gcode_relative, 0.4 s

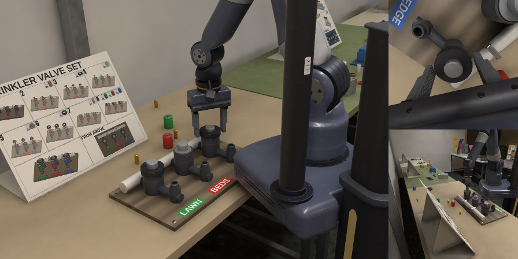R 318 155 87, 0 0 -100, 11 99 0, 67. Base. Camera -694 640 646, 82 -36 -44, -42 -91 -5

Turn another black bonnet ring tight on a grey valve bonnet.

G91 G1 X0.4 Y0.6 Z0.5 A0.0 B0.0 C48.2 S67.3
